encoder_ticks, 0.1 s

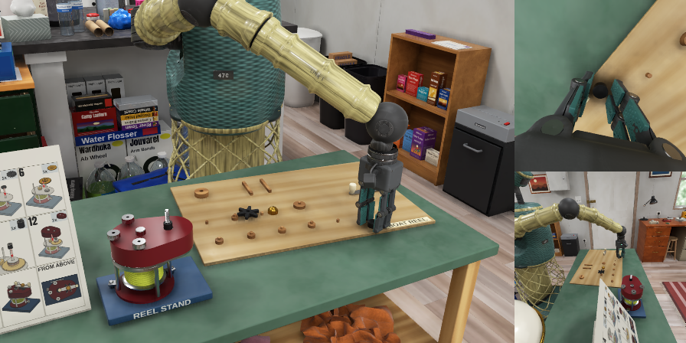R joints 110 -18 51 67 -51 -61 117, 719 356 30, 0 -1 -100, -76 -66 0, 33. Torso joints 551. Camera 1755 49 631, -91 3 -42, 3 100 2
3295,1839,2633,2816,1471,1359,3383,33,551

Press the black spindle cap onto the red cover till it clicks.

3295,1839,2633,2815,1471,1360,3383,33,551
